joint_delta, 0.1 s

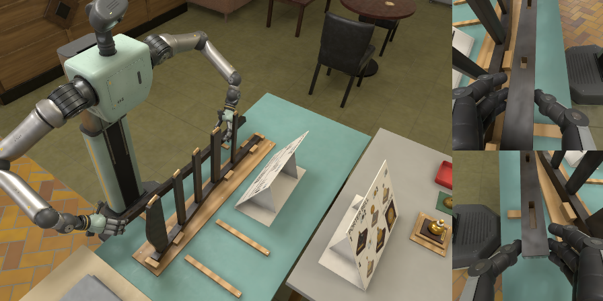R joints -43 56 20 107 -60 18 83, 309 -331 107, 25 72 -64, 96 -12 24, 28, tips 0 -14 145, 23 37 146, 0 32 147, -23 37 147. L joints -26 74 -2 103 -50 25 89, 364 343 120, 16 -71 -68, -97 1 -24, 28, tips 0 15 145, 23 -37 147, 0 -31 147, -23 -37 147. Torso joints 760. Base. Camera 1113 -755 1375, -38 59 -71, 82 57 3

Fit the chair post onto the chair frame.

R506493528498508550460485t500518492i500500500m500475493r500500500 L429503600525531523484485t500483493i500500500m500524493r500500500 B500500500
